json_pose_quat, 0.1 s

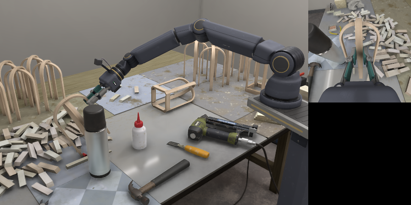R 528 533 223, -14 84 -52, 99 15 -3, 16. Camera -546 820 736, 80 -42 -44, -47 -88 -1
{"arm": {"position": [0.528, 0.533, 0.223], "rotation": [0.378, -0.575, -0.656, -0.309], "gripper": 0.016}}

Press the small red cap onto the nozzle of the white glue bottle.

{"arm": {"position": [0.527, 0.527, 0.224], "rotation": [0.374, -0.581, -0.653, -0.310], "gripper": 0.000}}
